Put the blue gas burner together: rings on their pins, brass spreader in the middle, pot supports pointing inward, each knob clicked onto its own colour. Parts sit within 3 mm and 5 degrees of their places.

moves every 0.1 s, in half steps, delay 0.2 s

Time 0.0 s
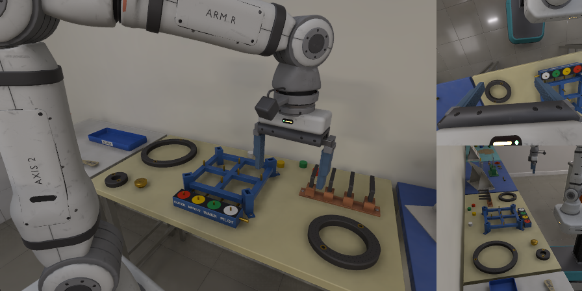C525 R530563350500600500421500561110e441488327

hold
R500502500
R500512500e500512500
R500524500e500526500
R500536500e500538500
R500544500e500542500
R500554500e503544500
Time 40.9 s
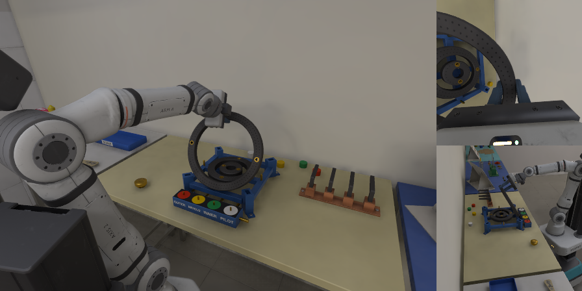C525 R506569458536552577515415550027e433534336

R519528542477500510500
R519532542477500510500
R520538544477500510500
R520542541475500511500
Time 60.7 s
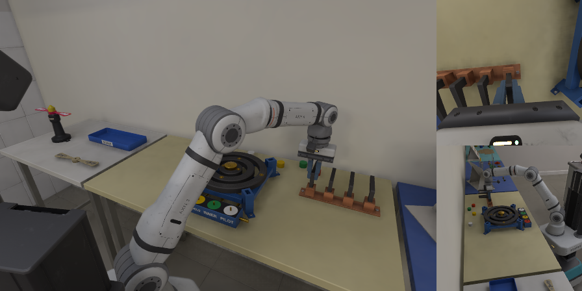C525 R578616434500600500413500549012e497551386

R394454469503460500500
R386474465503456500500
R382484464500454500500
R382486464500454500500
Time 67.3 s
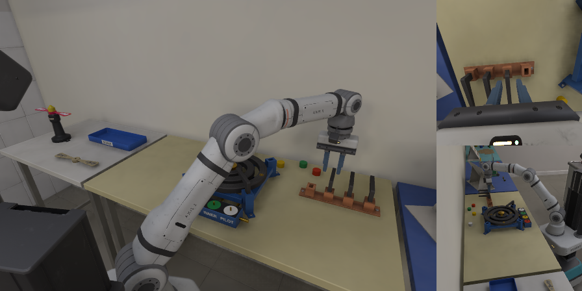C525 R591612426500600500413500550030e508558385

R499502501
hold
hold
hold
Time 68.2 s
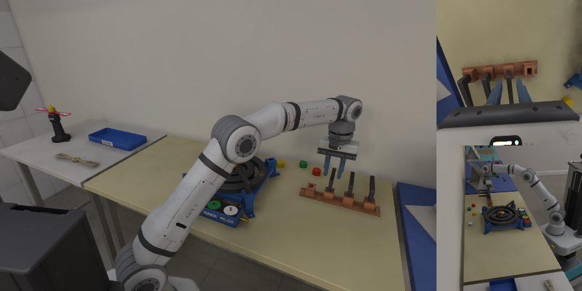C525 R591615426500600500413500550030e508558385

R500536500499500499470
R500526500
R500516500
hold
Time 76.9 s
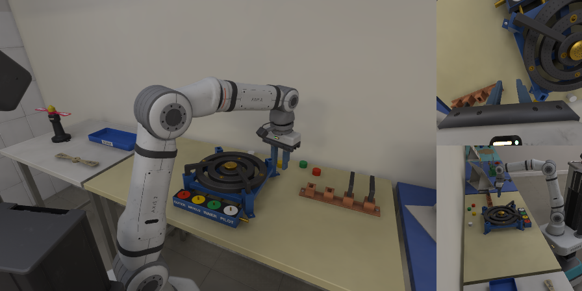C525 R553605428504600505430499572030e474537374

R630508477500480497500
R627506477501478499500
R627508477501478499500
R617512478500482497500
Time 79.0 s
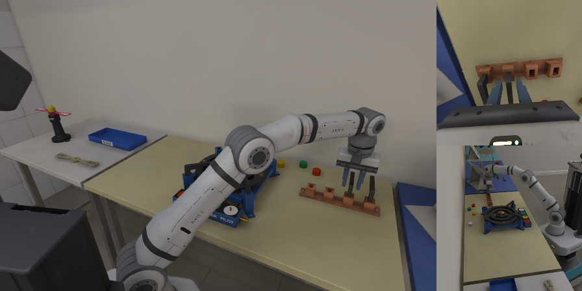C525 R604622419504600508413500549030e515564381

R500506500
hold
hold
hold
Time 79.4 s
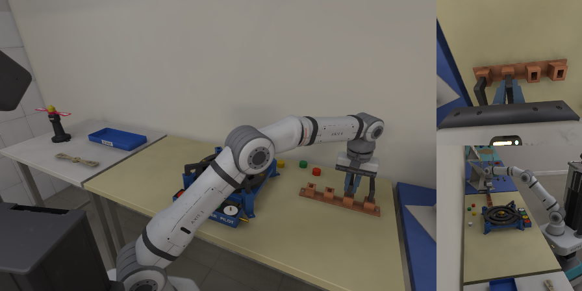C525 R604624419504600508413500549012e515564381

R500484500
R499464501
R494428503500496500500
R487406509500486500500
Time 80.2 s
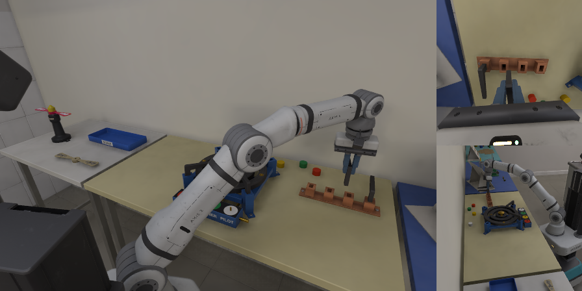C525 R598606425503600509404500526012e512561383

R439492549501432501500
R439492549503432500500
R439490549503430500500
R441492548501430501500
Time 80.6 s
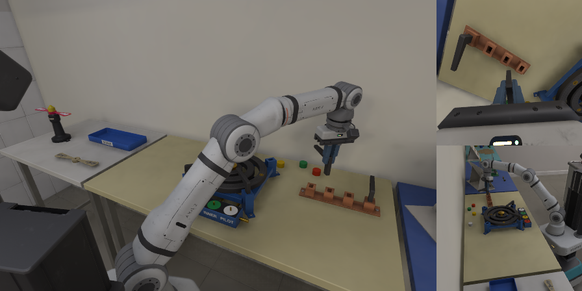C525 R585604435497599510403500475012e505557386

R441492548501432501500
R442492546501432501500
R441490548503430500500
R442492546503430500500
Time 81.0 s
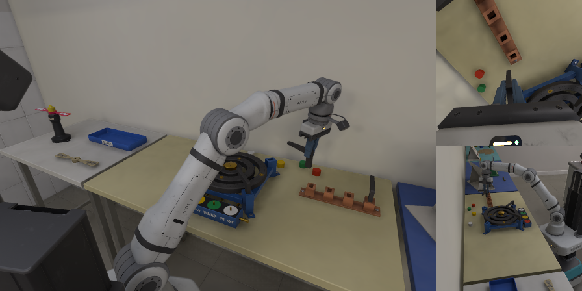C525 R572602445492599507428499430012e500554390

R442492546501432501500
R442492546500432503500
R444492548501430501500
R444494545501432501500
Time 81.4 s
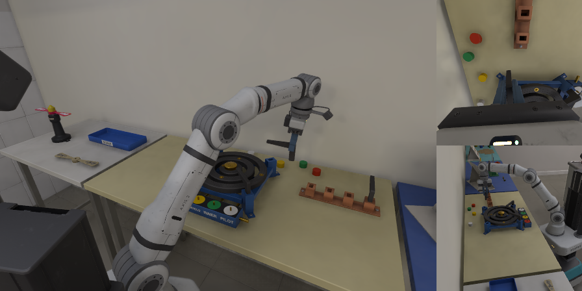C525 R560601456489599503472500404012e495554395

R448496541501438501500
R455502537501446501500
R472516525500464500500
R484526512499480501500
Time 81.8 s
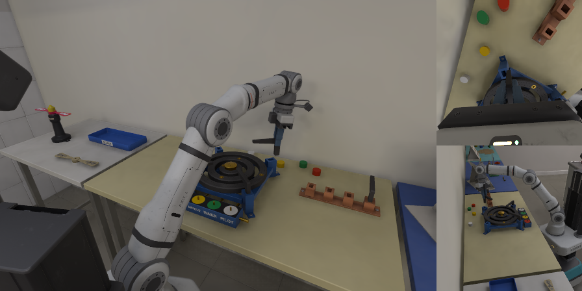C525 R549601465488599498519500402012e491554400

R493520504
R499506501501498501500
hold
hold
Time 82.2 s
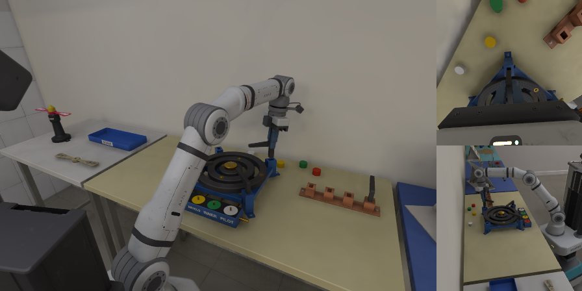C525 R546605466488599496528500404012e490554401

hold
R500500500
R500504500
R501508499
R501508499501502499500
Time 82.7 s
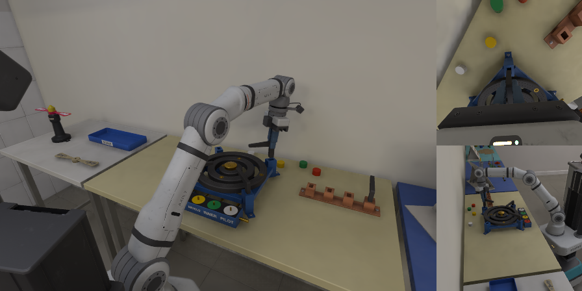C525 R547606466488599497528500404012e490554401

R503508500
R500508500500500500500
R500510500
R500508500
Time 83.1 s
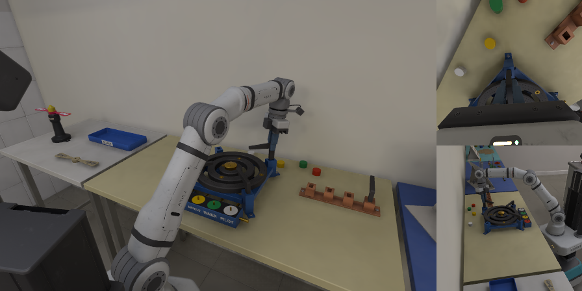C525 R547608466488599497527501404012e490554401

R500508500
R500510500
R500508500
R500508500
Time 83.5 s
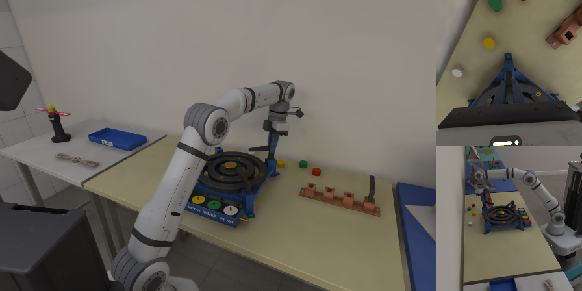C525 R547610466488599497527500404012e490554401

R500510500
R500510500
R500508500
R500508500
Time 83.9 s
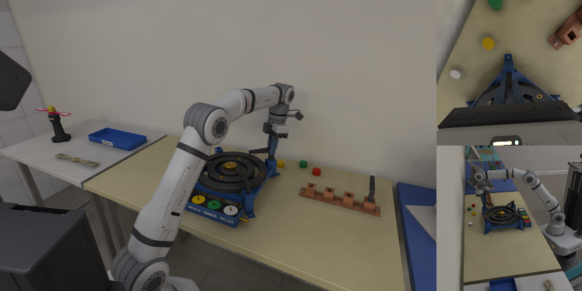C525 R547612466488599497527500404012e490554401

R500508500
R500508500
R500508500
R500508500
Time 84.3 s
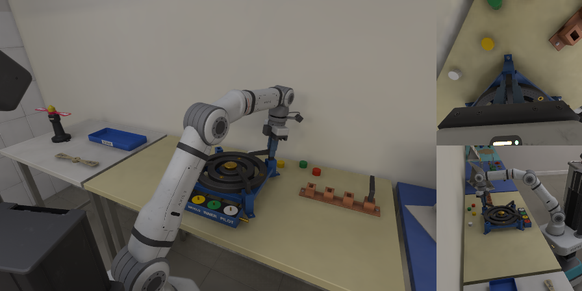C525 R547614466488599497527500404012e490554401

hold
hold
R500502500500500500510
hold
hold
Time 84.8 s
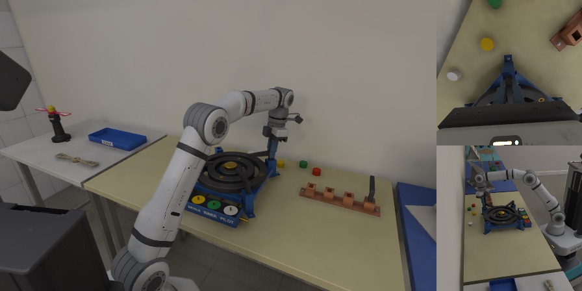C525 R547615466488599497527500404012e490554401

hold
R501494499
R501480499
R504460496500504500500
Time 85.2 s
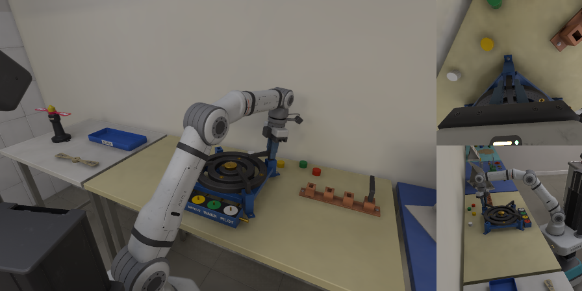C525 R547615466488599497527500404022e490554401

R512436489500514500500
R528434477499528501508
R546462461500548503500
R561492451500562503500
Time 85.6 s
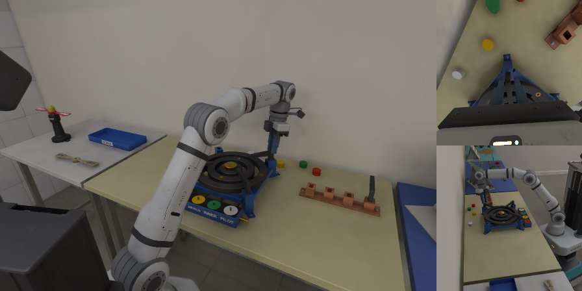C525 R549605465488599498520500402022e492554400

R567502446501566504500
R565504447501568504500
R567506446501568504500
R568506447501566504500
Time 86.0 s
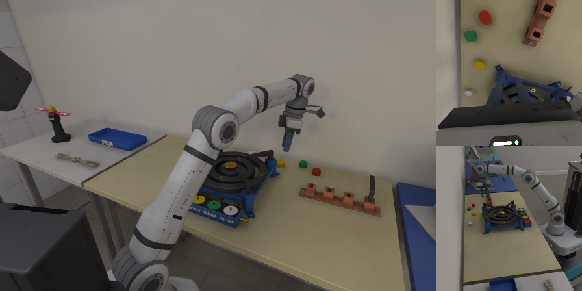C525 R562603455485599504475501403030e499555394

R568506447501566504500
R568506447501568501500
R568504447501568501500
R568506447503566503500
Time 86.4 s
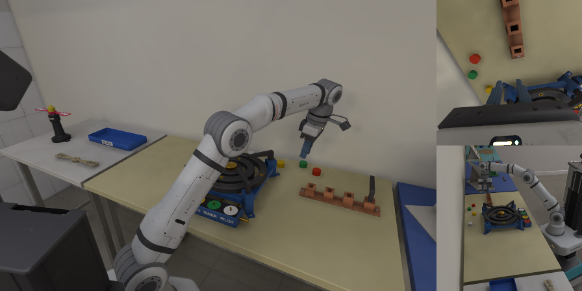C525 R576604443486598513432500427030e505558388

R568506447504566502500
R570504446503568500500
R570506446503568500500
R571508447503568500500
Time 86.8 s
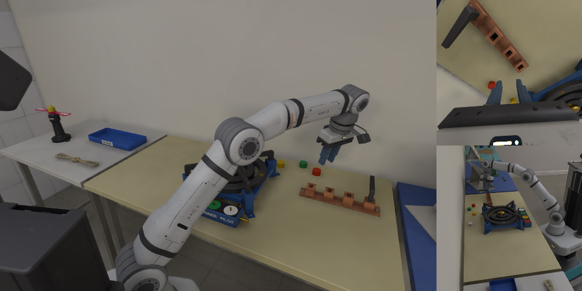C525 R591605432493598520405500469030e512560382

R570504446504566499500
R568506447504564499500
R561510451504558499500
R549518462501548499500
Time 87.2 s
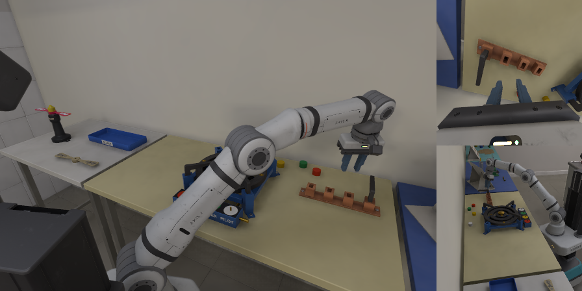C525 R606607420504597524402500519030e517564377

R532526476501530499500
R515528487500514500500
R504518496
R500506500
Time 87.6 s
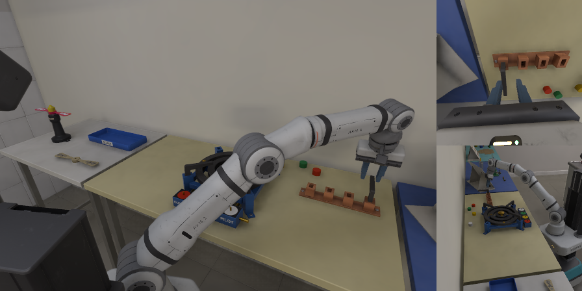C525 R615611413512597523412499547030e520566375

hold
hold
hold
R503506500
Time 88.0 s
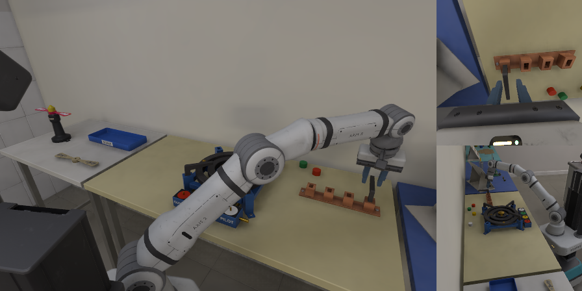C525 R616612413512597523412500548030e520566375

R506512497500502500500
R509526495
R510534493500502500500
R509538498
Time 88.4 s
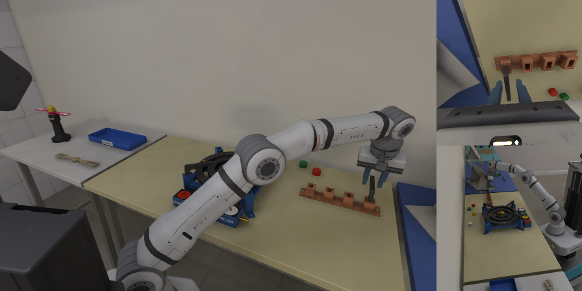C525 R617615412512597523412499548030e521567375

R503536500501502499470
R500526500
R500516497499500499500
hold
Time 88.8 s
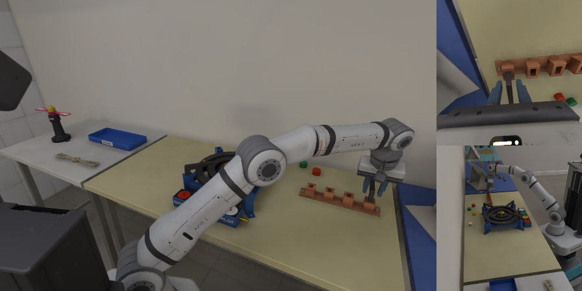C525 R618623412513596523413500549029e521567374

hold
hold
R500484500
R499464501
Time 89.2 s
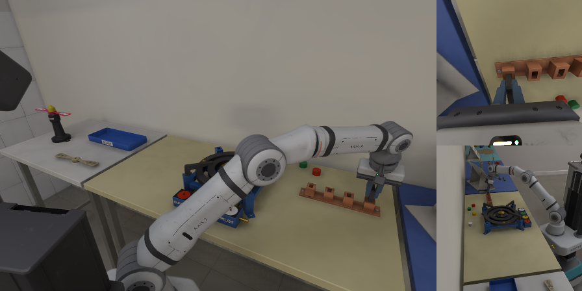C525 R618624412513597522413500549012e521567375

R497422503500502500500
R488396508500506500500
R465394526501520499500
R438402545501534499500
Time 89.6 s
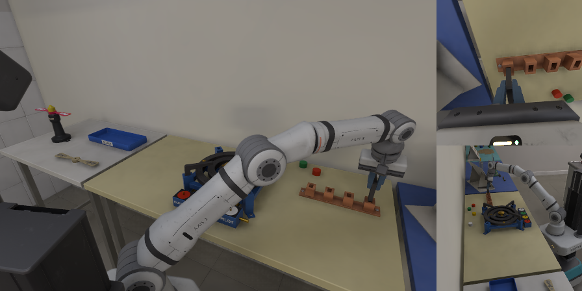C525 R617611413513597522414500551012e521567375

R413428559501548499500
R403460568500556500500
R394478574500558500500
R394486574501560499500
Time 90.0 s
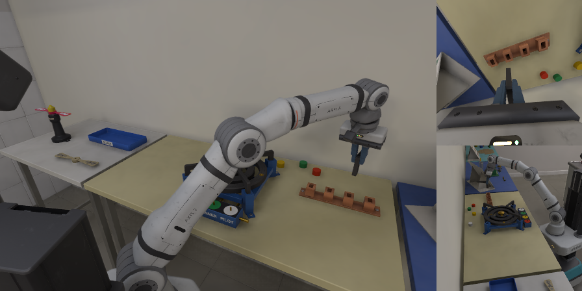C525 R600596424520596517435500576012e504553379

R393492572501562499500
R390492575500562500500
R391494576501560501500
R391492573501560499500
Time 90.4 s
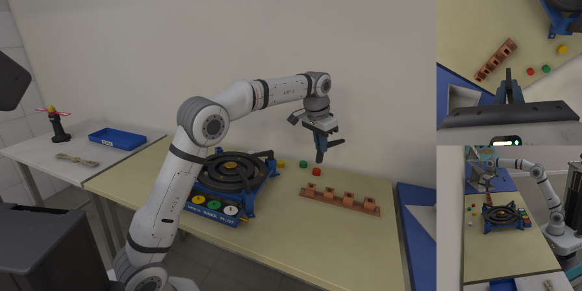C525 R577594440527596506475501597012e486544383

R391492573501562499500
R390492575500562500500
R391494576500562500500
R390494575500562500500
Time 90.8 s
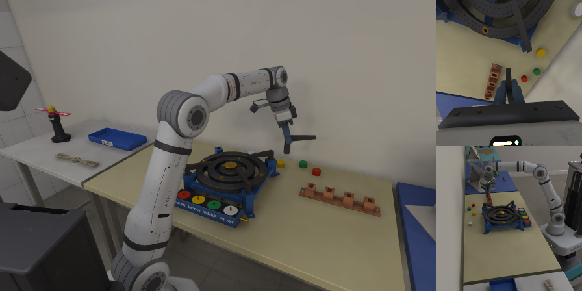C525 R553593456527596494519500598012e476542389

R390494575500562500500
R390494575500562500500
R391494576500562500500
R390496575500562500500
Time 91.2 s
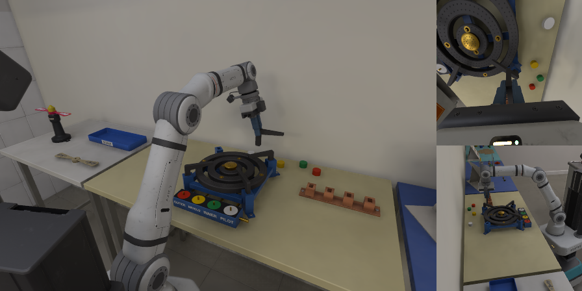C525 R529591472523596482561500579012e472546401

R391504576500560500500
R393514575499558499500
R409536563499550501500
R432554547499538501500
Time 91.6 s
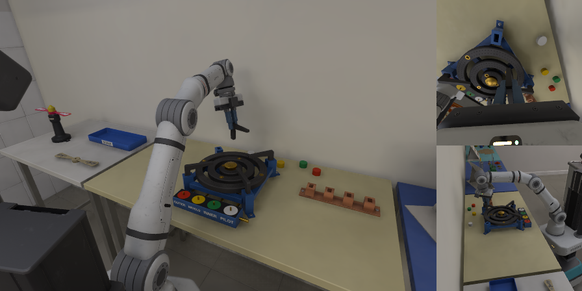C525 R506592488514596474589499545012e468555417

R463556525500524500500
R485546511
R499526501
hold
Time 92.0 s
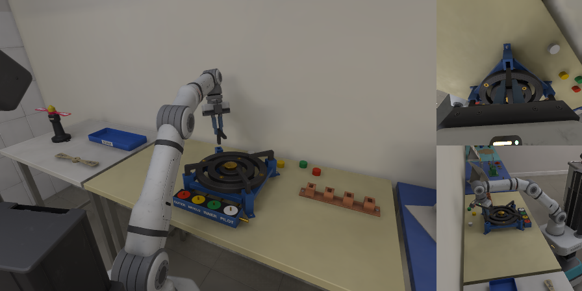C525 R496603494509595471596500528012e466559422

R500500500
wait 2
R500500500
R500504500
R499510501500502500500
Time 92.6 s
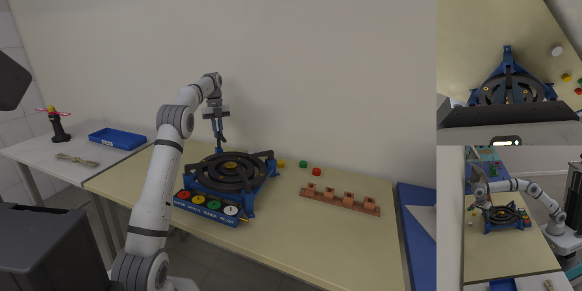C525 R496605495508596472596500528012e466559422

R499510501
R500508500
R499508499
R499508499
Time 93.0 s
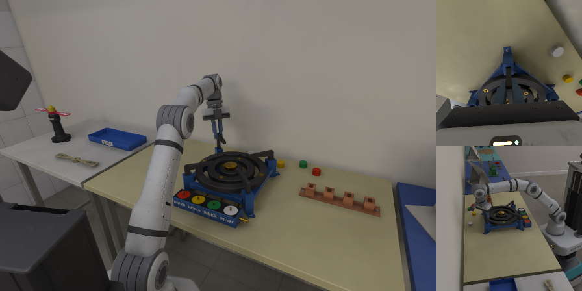C525 R496607495508596472596500527012e466559422

R500508500
R500508500
R500508500
R500508500
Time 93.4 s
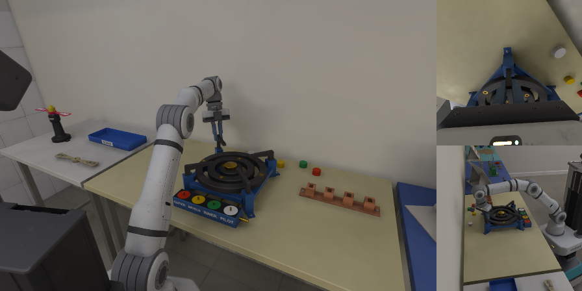C525 R496609495508596472596500527012e466559422

R500508500
R499508499
R499508499
R500508500
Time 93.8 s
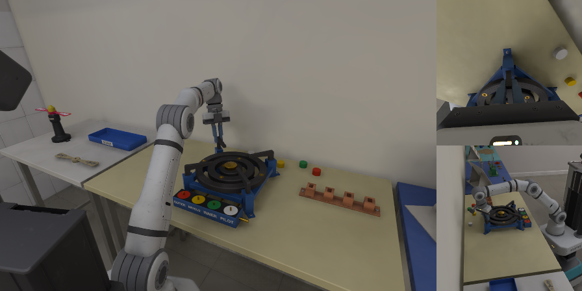C525 R496611495508596472596500527012e466559422

R500508500
R500508500
R500508500
R500508500
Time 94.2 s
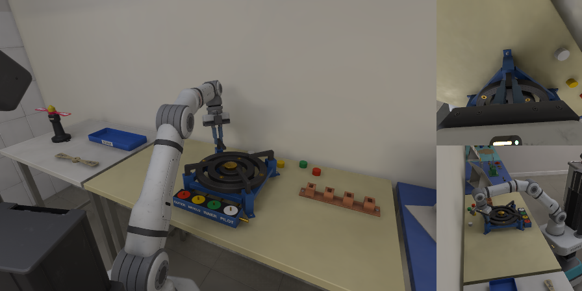C525 R496613495508596472596500527012e466559422

R500506500
R500504500
hold
hold
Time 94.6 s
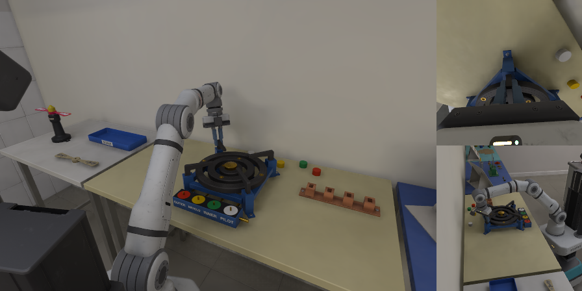C525 R496615495508596472596500527012e466559422

R500498500
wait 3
R500500500500500500510
hold
hold
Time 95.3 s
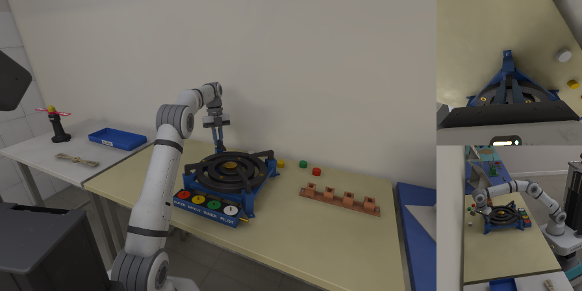C525 R496615495508596472596500527013e466559422

hold
R500496500
R500484500
R503464500500496500500
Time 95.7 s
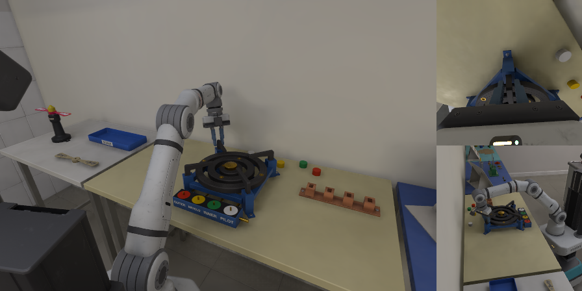C525 R496614495508596472596500527022e466559422

R508440500503486500500
R518436505504472502528
R531460510504452502500
R542492516504438502500
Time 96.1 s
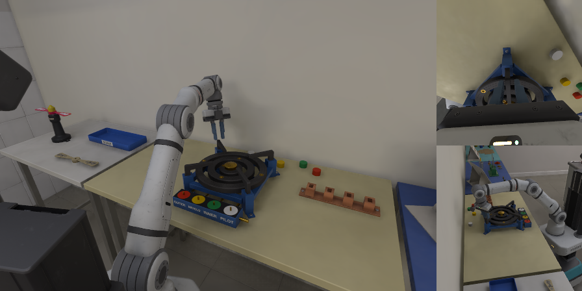C525 R498603496512596475591500541022e466559422

R544506517504434504500
R543508515505434506500
R542508516505434506500
R542506516504434504500
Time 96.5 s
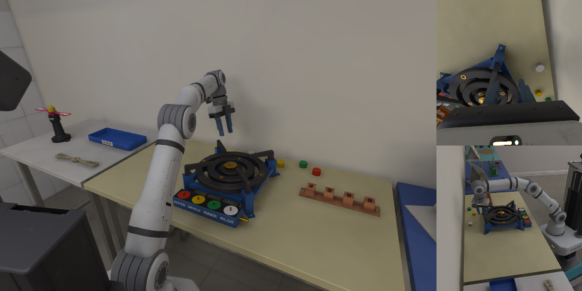C525 R507604499518597484566500575049e468558421

R542508516503432506500
R539510516503432506500
R539508516503434506500
R539508516501434507500
